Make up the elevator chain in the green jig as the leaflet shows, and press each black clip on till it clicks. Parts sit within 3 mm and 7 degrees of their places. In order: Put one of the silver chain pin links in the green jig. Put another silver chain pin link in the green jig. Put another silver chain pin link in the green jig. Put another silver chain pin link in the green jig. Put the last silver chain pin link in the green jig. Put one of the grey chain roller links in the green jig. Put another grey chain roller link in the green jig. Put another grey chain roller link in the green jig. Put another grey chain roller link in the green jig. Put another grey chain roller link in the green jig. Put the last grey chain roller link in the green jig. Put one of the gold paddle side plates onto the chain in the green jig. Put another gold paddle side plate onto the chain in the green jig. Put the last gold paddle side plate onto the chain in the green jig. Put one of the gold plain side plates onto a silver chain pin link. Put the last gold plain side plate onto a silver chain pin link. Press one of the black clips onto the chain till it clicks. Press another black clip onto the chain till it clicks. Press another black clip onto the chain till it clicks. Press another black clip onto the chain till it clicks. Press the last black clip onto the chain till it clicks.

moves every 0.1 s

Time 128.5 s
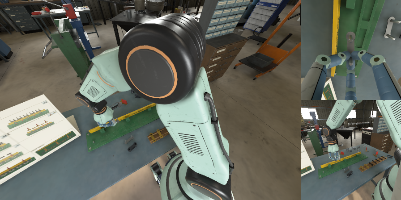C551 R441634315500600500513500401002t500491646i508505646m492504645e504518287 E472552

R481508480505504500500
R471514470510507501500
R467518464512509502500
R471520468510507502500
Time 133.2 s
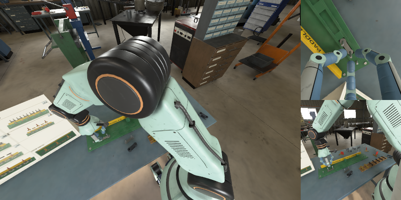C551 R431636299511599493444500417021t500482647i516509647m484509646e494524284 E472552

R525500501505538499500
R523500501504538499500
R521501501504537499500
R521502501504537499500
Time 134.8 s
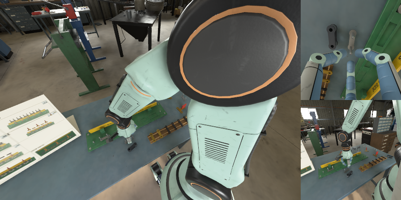C551 R470642301500600500475500597021t500482647i516509647m484509646e519510280 E472552

R504506500500509500500
hold
hold
hold
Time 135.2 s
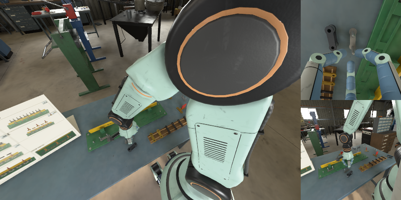C551 R471643301500600500483500599021t500482647i516509647m484509646e519511281 E472552

R499505503
R498512505
R499517503500501500500
R500519501
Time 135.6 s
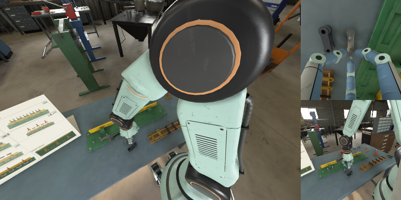C551 R471649302500600500484500599021t500482647i516509647m484509646e515513283 E472552

R500516500
R500511500
R500505500
hold
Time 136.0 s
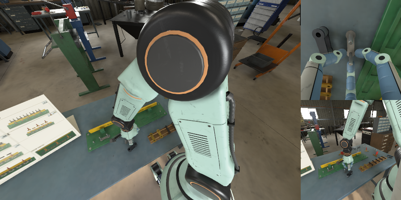C551 R471653302500600500484500599021t500482647i516509647m484509646e511515285 E472552

R500500500
Rt500506500i496497500m504498500
hold
Rt500506500i495497500m504497500
Rt500504500i495498500m504497500
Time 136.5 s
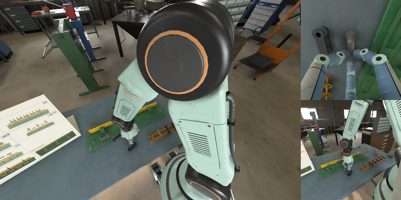C551 R471653302500600500484500599010t500488647i512506647m488507647e511515285 E472552

Rt500501500i498499500m502499500
Rt500504498i495497497m505497498
R500497500t500508496i491495495m509495495
R500492500t500506497i493496496m506496496
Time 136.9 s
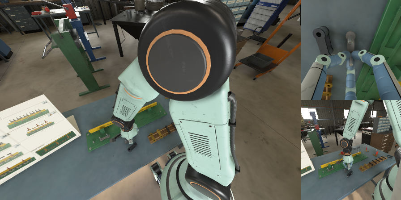C551 R471652302500600500484500599003t500491646i508505646m491505646e511515285 E472552

R500484500t500506497i493496496m506496496
R500476500t500506497m506496497
R500475500
R500480499t500507497i491495495m508496496
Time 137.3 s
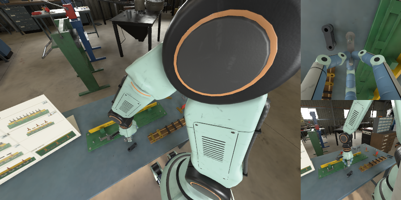C551 R471643302500600500484500599003t500491646i508505646m491505645e518511281 E472552

R500488500t500508496i490494494m509495495
Rt500509496i489494494m510494494
R500499500
Rt500508496
Rt500507496i491494494m509495495
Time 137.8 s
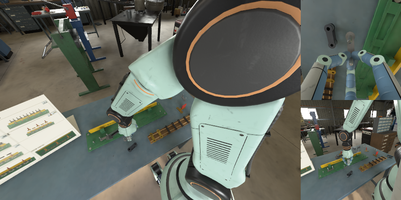C551 R471640302500600500484500599002t500492646i508505646m491505645e521510280 E472552

R494500504501502501500t500506497i492495496m507496496
R484500510503506503500t500505497i493496496m506497497
R472501517505512505500
R462504523506518508500
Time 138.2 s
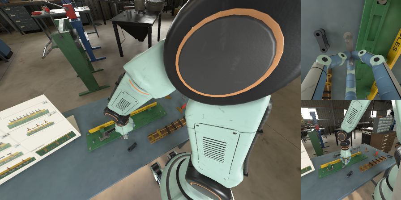C551 R466641305497600503490497599003t500491646i508505646m491505645e517511281 E472552

R465508521506518509500
R478512514504512507500t500506497i492496495m506496496
R489512507502506504500i491496495m507495496
R496511502t500507497
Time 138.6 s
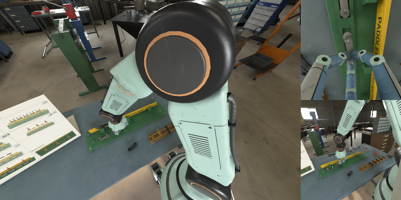C551 R453645313489599511513490599003t500491646i508505646m492505645e510515285 E472552

R499509500t500507496i490495494
Rm508495495
R501500500i491495495m508495496
hold
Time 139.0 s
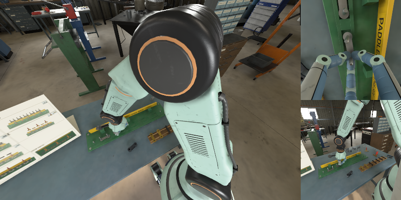C551 R453647313488599512513490599002t500492646i508505646m492505645e509516286 E472552

Rt500508496i489495494m509494495
R500502500500504502500
R501506499501511504500
R502508498501511503500
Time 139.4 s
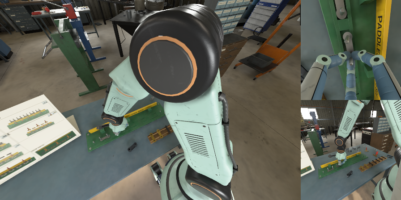C551 R453649313486598513521490597002t500492646i508505646m492505646e508516286 E472552

R501505499
R500503500500496500500i490495494m508495495
R500501500501489499500
R500501499501486499500t500507497
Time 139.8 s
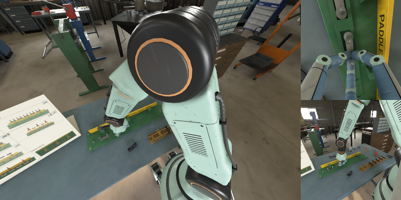C551 R453650313485598514518489598002t500492646i508505646m492505645e508516286 E472552

R500501499500486499500
R500501500500490500500
R500502500499495501500
R500502500497497500500t500506497i492496496m507496497
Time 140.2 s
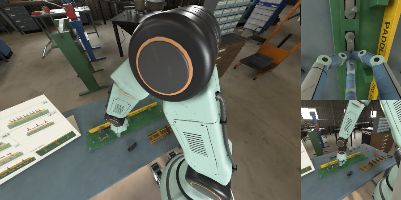C551 R453650313483598511503489599002t500492646i508505646m491505645e508516286 E472552

R501502500493498496500m506497497
R500502501490498493500t500505497
R499502501488498492500i493496496m505497497
R498503501488498492500t500504498i493497496
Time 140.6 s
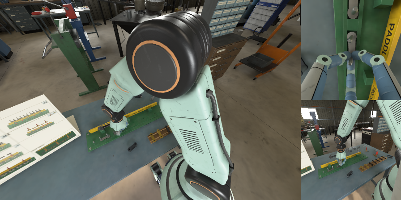C551 R453650313491600498499502600003t500492646i508505646m492505645e506519290 E472552

R498503502489497492500t500505497i492496495m506496497
R498503502492497494500t500503499i496498498m503498499
Rt500501500i500500501m501500500
R500502499498500499500t500498500i503502501m499502500
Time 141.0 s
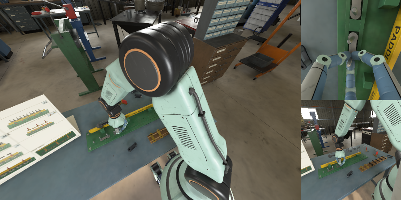C551 R453651313500599487496513599003t500491646i508505646m490505646e502522293 E472552

Rt500496500i504503501m497503500
R500502500i503502500
Rt500498500m498502500
Ri503502501
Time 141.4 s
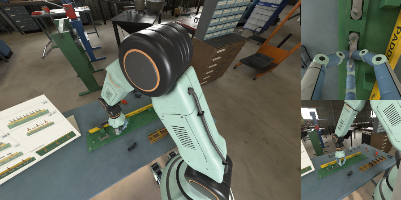C551 R453651313500599486496514599009t500488646i510506645m489507645e502523294 E472552

hold
Ri504502502m498502501
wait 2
R500494501i504502502
R500485501t500495500i508504502m495503502
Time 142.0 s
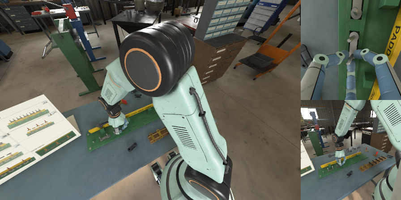C551 R453649313500599486497514599013t500487646i513508647m487508646e503522293 E472552

R500475500i505503501m497501501
R500471500501500500500i502501500
R500477500505501500500t500498500
R500487500508502500500i499499499
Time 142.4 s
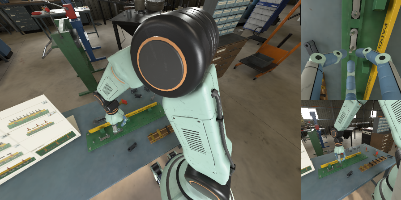C551 R453639313499600491498509600021t500482646i517510647m485509646e508517289 E472552

R500498500509502499500
R500504500508501499500
R500504500
hold
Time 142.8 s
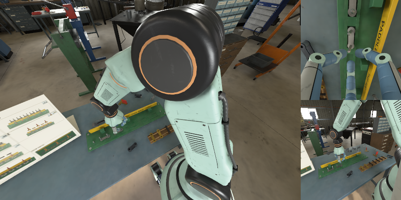C551 R453640314500600500499500600020t500482646i516509646m485509646e509516286 E472552

hold
hold
R500506500501502500500
R500513500
R500518499500501500500
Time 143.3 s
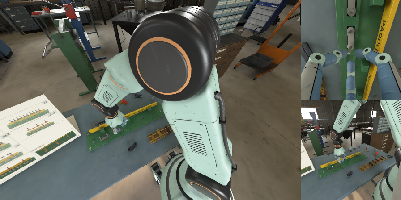C551 R453642314500600501501499600020t500482646i516509646m485509646e507517287 E472552

R500520500
R500516500
R500511500
R500505500
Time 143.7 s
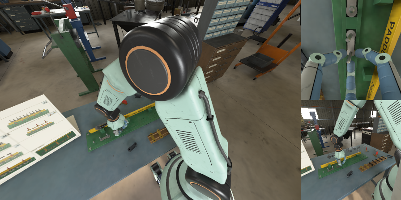C551 R453649313500600500501500600020t500482646i516509646m485509646e504520289 E472552

hold
hold
Rt500504500i496498500m504498500
hold
Rm504498500
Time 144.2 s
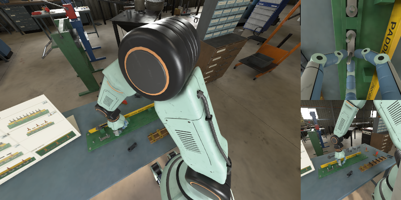C551 R453650313500600500501500600015t500485646i514508646m487508647e503520289 E472552

Rt500504500i496498500m504497500
Ri496498500
Rt500500501i499500500m501499500
Rt500503499i495497498m505497498
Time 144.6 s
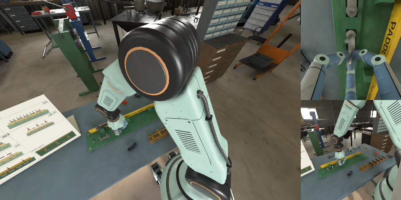C551 R453650313500600500501500600007t500488646i510506646m490505647e503520289 E472552

Rt500507497i491495495m510495495
Rt500510495i488493493m512493493
hold
R500499500t500508496i490494494
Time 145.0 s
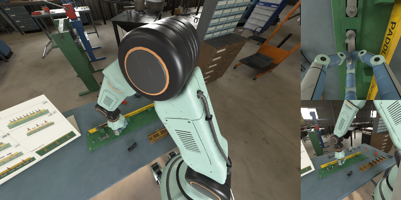C551 R453650313500600500501500600002t500490646i508505645m493504645e503520289 E472552

R500495500
R500489500
R500480500
R500474500t500506497i492495495m508496495
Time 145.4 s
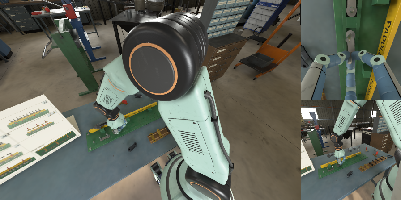C551 R453646313500600500501500600002t500490646i508505645m493504645e506518288 E472552

R500477500t500505498i494496497m506497497
R500484500t500506497i493495496m507496496
R500491500t500507496i491494494m508495495
Rt500508495i490494493m509495494
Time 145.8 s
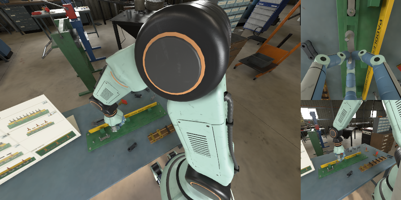C551 R453637314500600500501500600003t500490646i508505646m493504645e510515285 E472552

Rt500508496
Ri490494494
R500501500500501501500m509495495
R501507499501505502500
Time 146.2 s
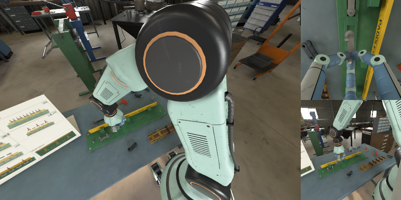C551 R453637314500600500502500600002t500490646i508505645m493504645e510515285 E472552

R502514499503510504500
R502519499503511505500
R501519499503510505500
R501514500502506503500
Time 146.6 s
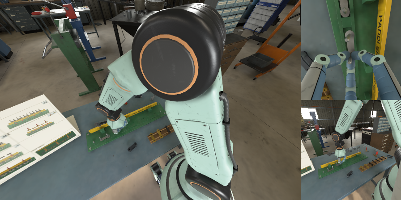C551 R453645313494600505517496598002t500490646i508505645m493504645e509516286 E472552

R500509500
hold
R500501500
hold
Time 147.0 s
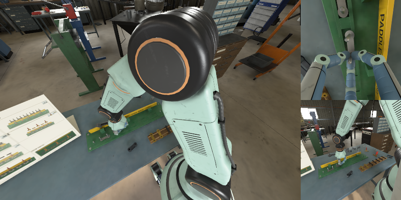C551 R454647313493600506518496598002t500490646i508505645m493504645e508517287 E472552

hold
R500504500
R500507500
R500506500
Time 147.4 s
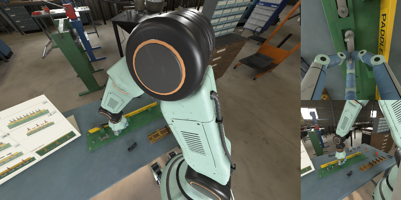C551 R453649313493600506518496598002t500490646i508505645m493504645e507518287 E472552

R500503500499498500500
R500501499500492500500
R500501500501487499500
R500501500501486499500
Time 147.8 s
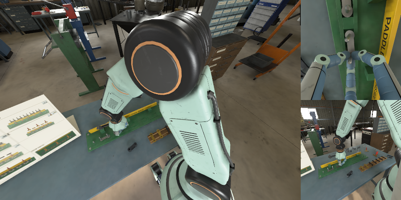C551 R453650313493600505507495600002t500490646i508505645m493504645e506518288 E472552

R500501500500488500500
R500501499499492501500
R499501499498496500500
R500501500495498498500t500506497i492494495m507496496
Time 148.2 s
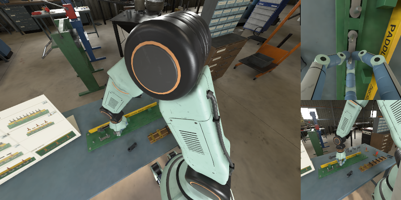C551 R453650313492600503495497600002t500490646i508505645m493504645e506518288 E472552

R501501501491498495500t500505497i494495496m505497497
R499500502489499492500
R497501502489498491500
R497502502489497493500i495495497
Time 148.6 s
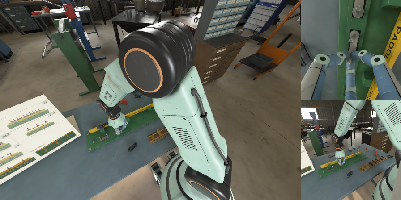C551 R453650313503599488492512599003t500489646i508505645m492504645e502522293 E472552

R498502502491497494500t500504498i496496498m505498498
R499501501495498496500t500501499i499499499m502499499
Rt500499500i501500500m499500500
Rt500497500i503501500m498502500
